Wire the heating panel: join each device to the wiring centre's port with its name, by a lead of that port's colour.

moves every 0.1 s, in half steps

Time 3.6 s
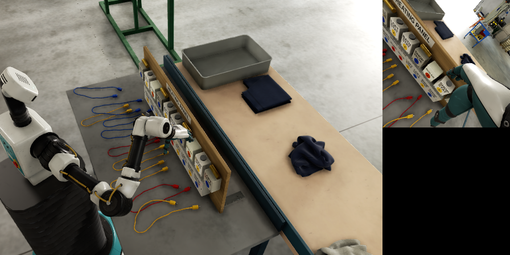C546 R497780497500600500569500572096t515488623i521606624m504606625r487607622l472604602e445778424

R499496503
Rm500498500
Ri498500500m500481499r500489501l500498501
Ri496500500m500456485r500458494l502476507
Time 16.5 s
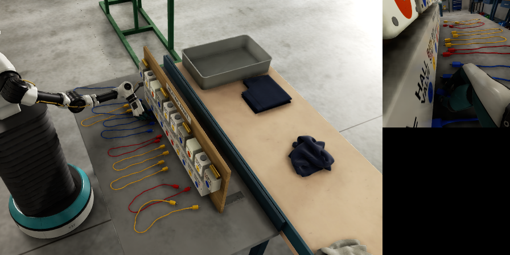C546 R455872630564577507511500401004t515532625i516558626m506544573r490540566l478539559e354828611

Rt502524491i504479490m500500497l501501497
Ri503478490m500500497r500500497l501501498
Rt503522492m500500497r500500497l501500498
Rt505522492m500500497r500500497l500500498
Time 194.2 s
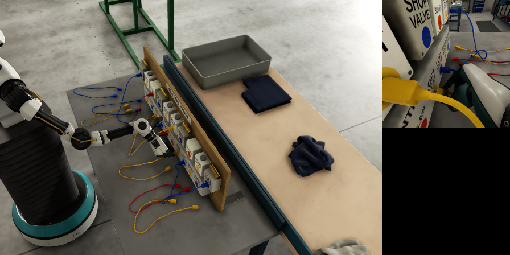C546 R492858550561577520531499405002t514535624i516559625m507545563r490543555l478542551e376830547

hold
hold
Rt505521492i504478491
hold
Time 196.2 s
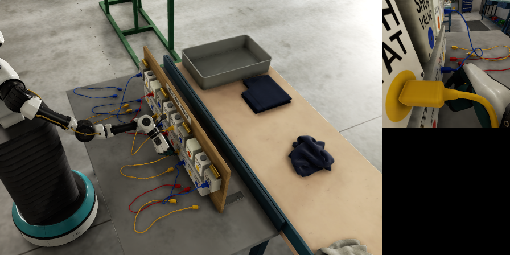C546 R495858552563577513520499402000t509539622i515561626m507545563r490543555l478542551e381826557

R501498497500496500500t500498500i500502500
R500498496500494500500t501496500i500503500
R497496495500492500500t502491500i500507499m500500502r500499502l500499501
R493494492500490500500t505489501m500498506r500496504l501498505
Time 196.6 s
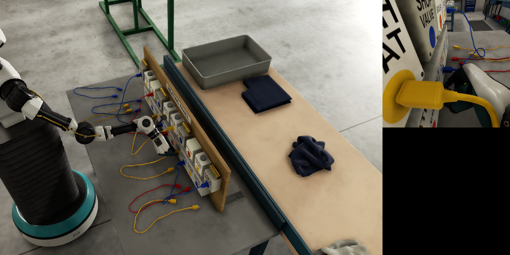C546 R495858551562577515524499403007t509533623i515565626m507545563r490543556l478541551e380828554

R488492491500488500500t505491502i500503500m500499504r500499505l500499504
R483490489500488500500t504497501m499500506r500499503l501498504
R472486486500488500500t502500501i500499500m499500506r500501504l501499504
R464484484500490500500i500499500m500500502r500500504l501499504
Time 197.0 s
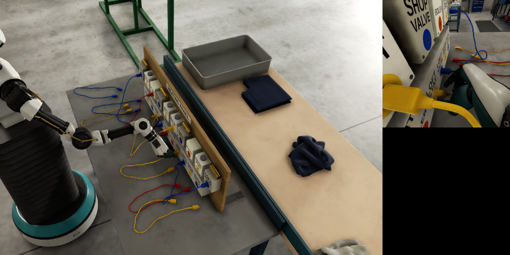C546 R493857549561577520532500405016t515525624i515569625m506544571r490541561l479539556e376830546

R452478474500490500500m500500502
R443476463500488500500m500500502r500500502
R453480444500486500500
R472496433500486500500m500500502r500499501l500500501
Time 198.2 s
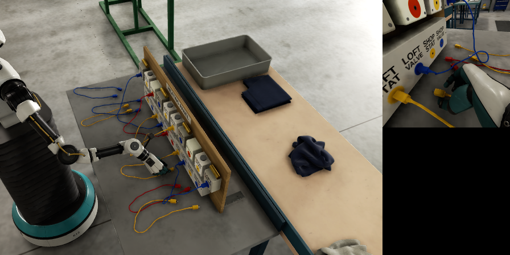C546 R486867532555577532550500414015t515526624i515568625m506544574r490540566l478539560e367829519

hold
hold
hold
R505502502
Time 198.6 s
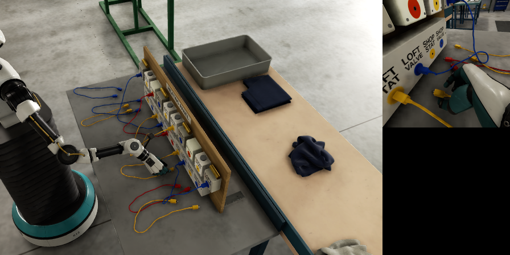C546 R486867532555577532550500413015t515526624i515568625m506544574r490540566l478539560e367828519

R512506500
R514514504500502500500
R510518506
R506518506
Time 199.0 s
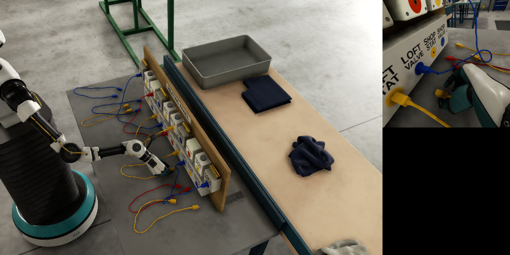C546 R488870532555577532549500413015t515526624i515568625m506544574r490540566l478539560e369830525

R502510504
hold
hold
Rt500505500i500495500
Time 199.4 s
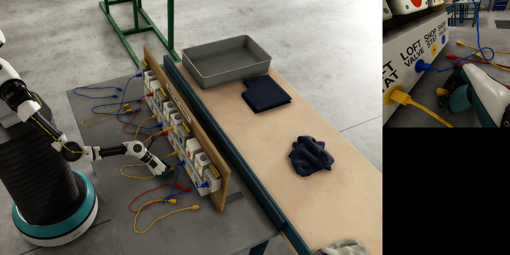C546 R489872533556577532549500413015t515526625i515568625m506544574r490540566l478539560e369831527

hold
Rt500505500i500495500
Rt499505500i500495500
Rt499505500i500495500
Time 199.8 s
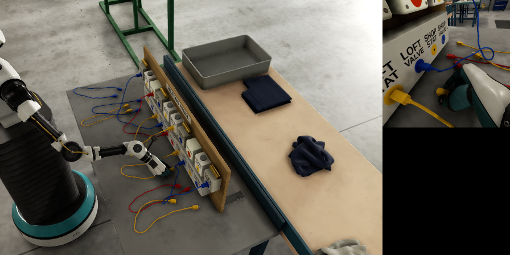C546 R489872533556577532549500413006t516532625i515562626m506544574r490540566l478539560e369831527

Rt499505500i501494500
Rt499502499i500498499
Rt500510497i502490497m500500499r500500499l500501499
Rt501518493i503483493m500500497r500500497l501500497
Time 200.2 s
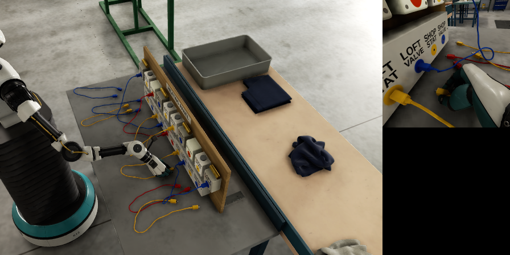C546 R489872532556577532549500413003t516533625i516559626m506544574r490540565l478539559e369831527

Rt500514496i502488496l501501497
Rt500510497i501490497m500500497r500500497
Rm500500497r500500497l501501497
Rm500500497
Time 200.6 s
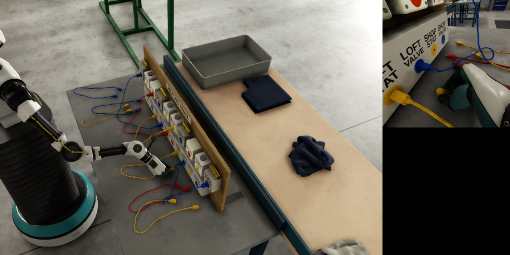C546 R489872532556577531549500413003t516534624i516560626m506544570r490540561l479540555e369831527

Rm500500497r500500497l500500498
Rm500500497r500501497l500500498
hold
R493488499m500500497r500501498l500501498
R487472501501502497500
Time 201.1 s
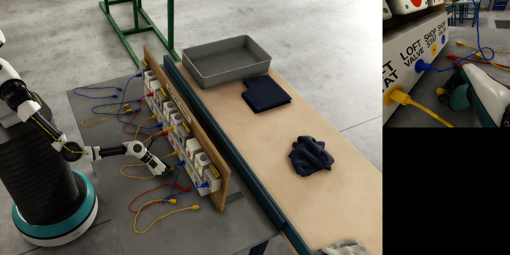C546 R489872532556577532549500413003t516534624i516560626m507544566r490541558l479540553e369831526

R477452508501506497500m500500497r499501498l500501498
R469436522500510500500
R469420531500512500500
R476404531500508500500t501512496i502487495m500501499r500502500
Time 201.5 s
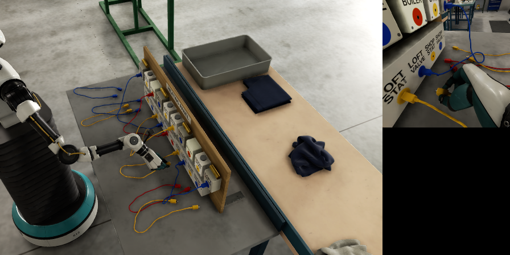C546 R484861535558576528544500410003t516534624i516560626m507544563r490542556l478541551e367829520

R477398540500504500500t502514495i503485494
R470402558500502500500t502517494i503483493r500501500
R468404561500502500500t502519493i503482493
R476396548500502500500t502521492i503480492
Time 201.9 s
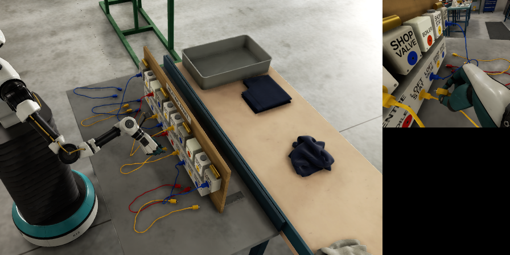C546 R479842545559576527542500409003t516534624i516559625m507545563r490543556l478541551e370825519

R481392540500502500500t502522491i504479491
R475400550500504500500t502519493i503482493
R463430570t502516495i503484494l500501500
R455464593501504502500t501514496i501486495
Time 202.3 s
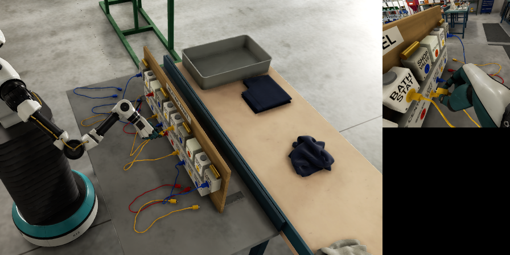C546 R474824555560576526540500408003t516534624i516559625m507545563r490543556l478542551e375826528

R451490607t502516495i503484494
R454502612500502500500t502519493i502482493
R471508601499502498500t502521492i503480492
R496514580t502519493i503482493
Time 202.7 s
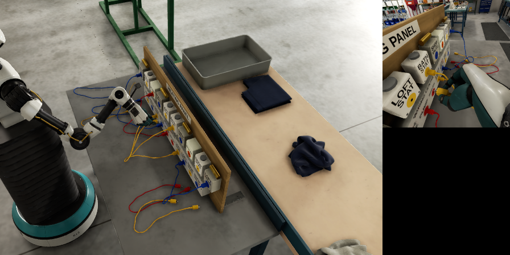C546 R466824576560576525538500408003t516534624i516559625m507545563r490543556l478542551e372836554

R517512552500502500500t502512496i502488496r500500499
R525510529t501509497i501491497
R521504513
Rt501510497
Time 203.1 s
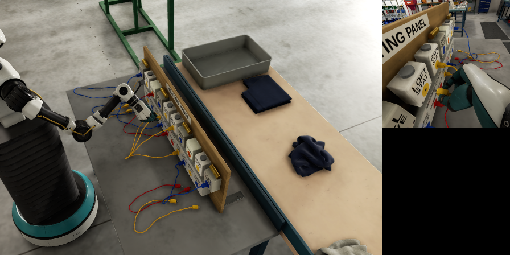C546 R470827583560577524537500407003t516534624i516559625m507545563r490543556l478542551e372835564

hold
hold
hold
hold
hold
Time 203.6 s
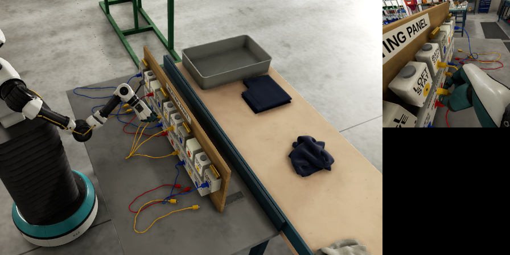C546 R470827583560576524537500407003t516534624i516559625m507545563r490543555l478542551e372835565

R507496505497498504500
R515494510496498509500
R517494514
R512496509497500504500
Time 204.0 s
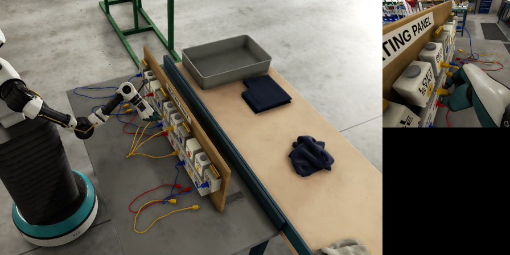C546 R473826585556579523538500408003t516534624i516559625m507545563r490543555l478542551e374832568

R508498507498502501500
R506494506500504500500
R504494507500508500500
R504496507500512500500
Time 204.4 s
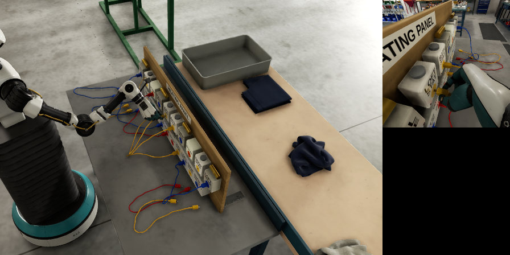C546 R475827586556580521536500407003t516534624i516559625m507545563r490543555l478542551e376830571

R503496505
Rt503512497i502488496
Rt503514496i502485495
Rt504516495i503483494
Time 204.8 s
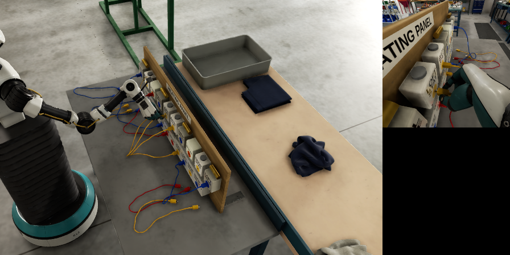C546 R475826586557580519532500405003t515534624i516560625m507545563r490543555l478542551e376829573

Rt504519493i503481492
R503496505502504499500t505528488i505472487r500500501
R505498509502510499500t506533484i507468483
R509498513500512500500t506534484i507467483
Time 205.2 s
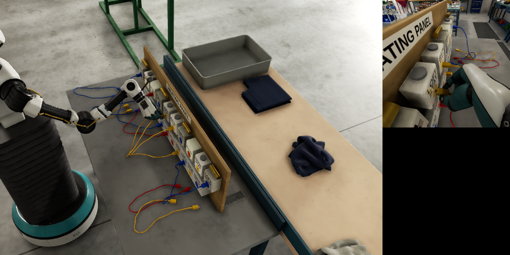C546 R475826587558580518529500404002t515535624i516559625m507545563r490543556l478542551e376828574

R513498516500512500500i507467482
R518498515499510498500t507533484r500500499
R518500515
R518502515502502499500
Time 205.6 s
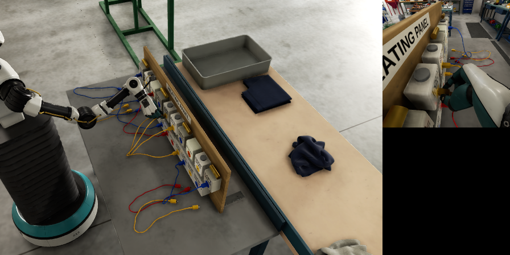C546 R477826588559580512522499402001t512537623i516560625m507545563r490543556l478542551e378825579

R512502514502500499500
Rt511530485
R509502513t508530485
hold
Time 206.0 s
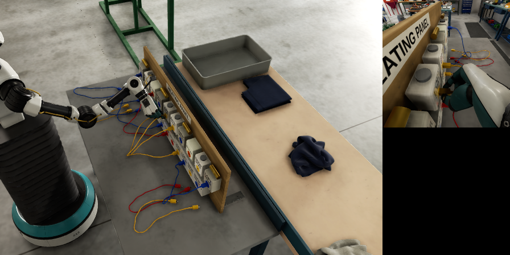C546 R477826588559580512521499402000t511538623i515561626m507545563r490543556l478542551e378824579

hold
hold
R504500507t507522491i505472488
R501498502t503508498i502490497
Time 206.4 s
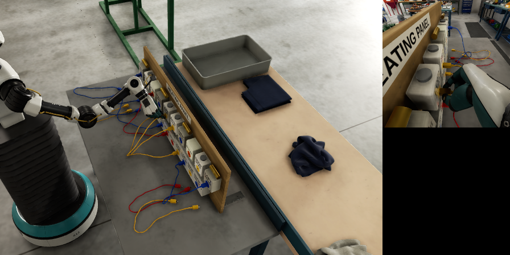C546 R478826588559580512521500402000t510539622i516562626m507545563r490543556l478542551e378824579

R501498497500496500500t500499500i500501500
R502498495500494500500t500497500i499503500
R499498494500492500500t500495500i499504500
R496498493500490500500t503490501i499507499m500499505r500498504l501498503
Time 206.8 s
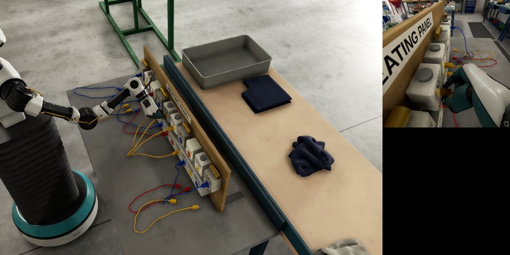C546 R478827588558580515525500403007t509534623i515566626m507545563r490543556l478542551e378825577

R488494491500488500500t506489501i500504499m500499504r500499504l501497504
R480488488502486499500t505493501i500501500m500499507r500498507l500499504
R469486485501488497500t503498501m500500506l500499502
R458484482500490496500m500500506r500500503l500500502
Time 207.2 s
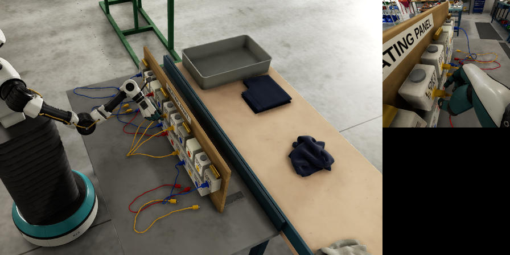C546 R474825585558579520533500406016t515525624i515568626m507544571r490540563l478540555e376829572

R445480475502488495500m500499503r500500502
R433476469503486494500m499500502r500500502l500500502
R437480473503486496500r500500502
R449488482501488497500r500500502l500500502
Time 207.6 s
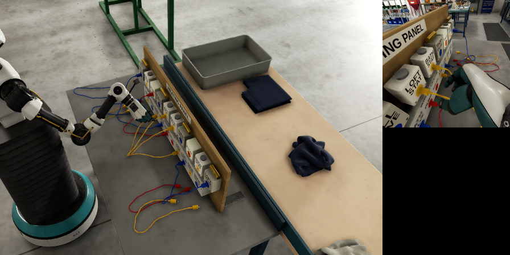C546 R463822580558577526541500409015t515526624i515568626m506543574r490541565l478540558e372836559

R471492493500492500500m500500501l501500502
R487496498500496500500
hold
hold
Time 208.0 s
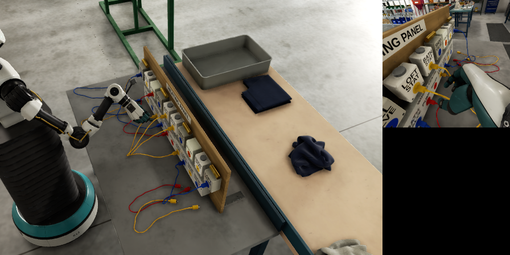C546 R461822579558577528544500410015t515526624i515568626m506543574r490541566l479539559e370837555

R498496501
B499499500
B498493500
B496485500
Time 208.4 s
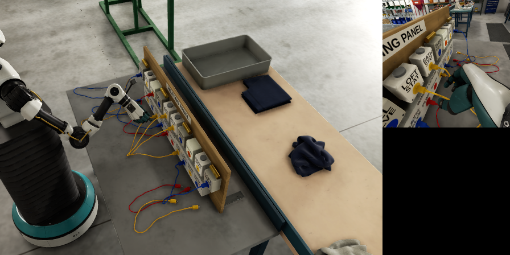C546 R461821578558577528544500410015t515526624i515568626m506543574r490541566l479539559e371837554

B494477500
B492471500
B491465499
B490460499
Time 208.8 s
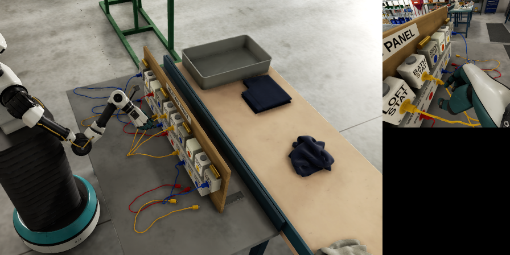C546 R467822565558577528544500410015t515526624i515568626m506543574r490541566l479540559e376837543

B489457500
B488456500
B488455500
B488457499
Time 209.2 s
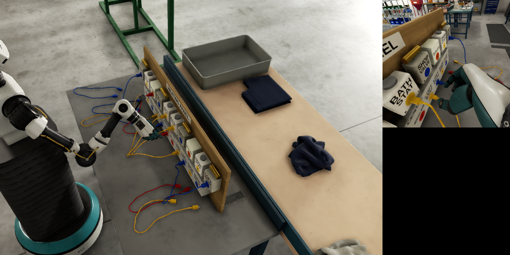C546 R476822548558577528544500410015t515526624i515568626m506543574r490541566l479540559e385837526

B489460499
B491465499
B492470500
B494477500
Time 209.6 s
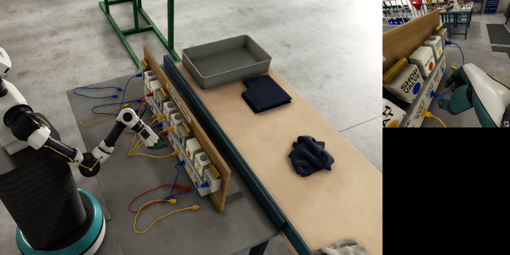C546 R483822535558577528544500410015t515526624i515568626m506543574r490541566l479540559e391837513

B496484500
B498492500
hold
hold
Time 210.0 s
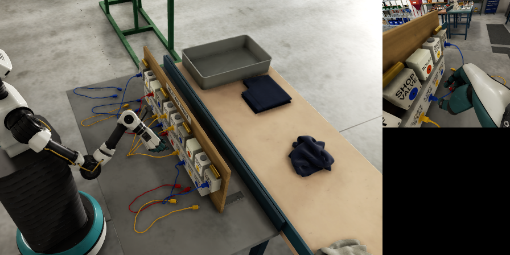C546 R484821532558577528544500410015t515526624i515568626m506543574r490541566l479540559e393837509

hold
hold
hold
hold
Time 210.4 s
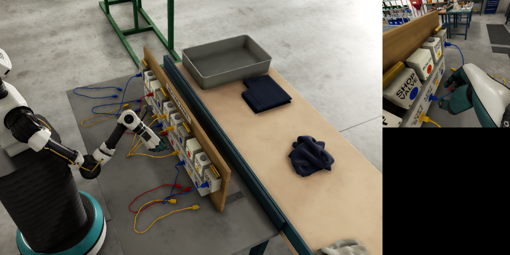C546 R484822532558577528544500410015t515526624i515568626m506543574r490541566l479540559e393837508

hold
hold
R501506490
R510518476
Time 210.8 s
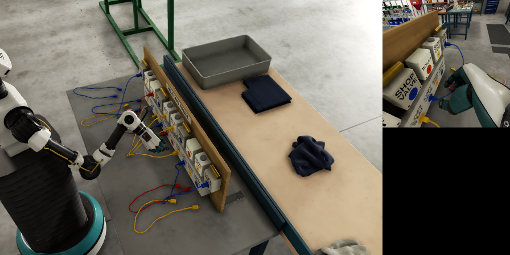C546 R484823531558577528544500410015t515526624i515568626m506543574r490541566l479540559e393837508

R518534458
R522542449
R526552440
R530558433
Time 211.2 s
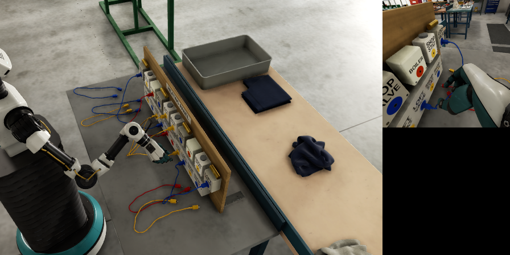C546 R490832521558577528544500410015t515526624i515568626m506543574r490541566l479539559e392836494

R532562430
R532562430
R532564430
R531566433
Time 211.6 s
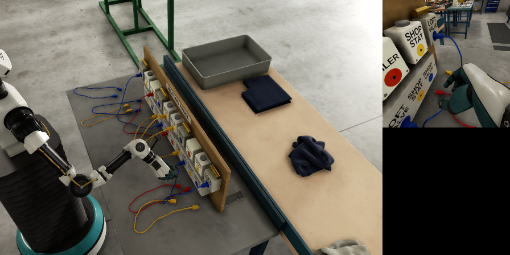C546 R497846507558577528544500410015t515526624i515568626m506543574r490541566l479540559e390832479

R529570441
R526572452500496500500
R523566471500490500500
R519552489499484498500
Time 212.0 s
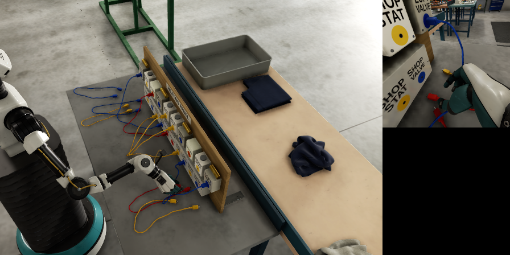C546 R503860498556577531548500412015t515526624i515568626m506543574r490541566l479540559e389831475

R515536503499486498500
R509522504500488500500
R503508505500494500500
hold
